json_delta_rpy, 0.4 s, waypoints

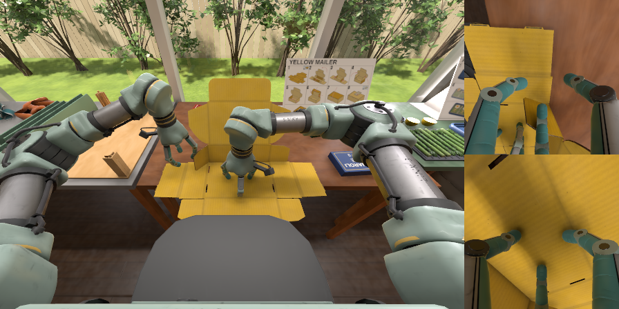R 412 -25 762, 0 1 -100, -50 87 0, 70, tips 0 -43 146, 37 21 146, -37 22 146. L 491 178 807, 1 -10 -99, 84 54 -5, 58, tips 0 46 150, 29 -17 150, -27 -15 149. Base. Head 0 46. Camera 103 1 1220, 69 0 -72, 0 -100 0

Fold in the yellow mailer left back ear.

{"right": {"position": {"x": -0.9, "y": -1.2, "z": -14.3}, "rotation": {"roll": -0.4, "pitch": 0.2, "yaw": 0.3}, "grip": 0.57, "thumb": {"thumb_x": 0.0, "thumb_y": -1.3, "thumb_z": 0.9}, "index": {"index_x": 5.0, "index_y": 3.0, "index_z": 3.0}, "middle": {"middle_x": -6.4, "middle_y": 7.3, "middle_z": 1.3}}, "left": {"position": {"x": -11.1, "y": -60.9, "z": -8.4}, "rotation": {"roll": 3.0, "pitch": 0.5, "yaw": 11.9}, "grip": 0.58, "thumb": {"thumb_x": 0.0, "thumb_y": -5.4, "thumb_z": -1.9}, "index": {"index_x": 2.5, "index_y": -1.4, "index_z": -3.2}, "middle": {"middle_x": -15.2, "middle_y": -9.5, "middle_z": -4.0}}, "base": {"forward": 0.0, "left": 0.5, "turn_left": 0.0}}
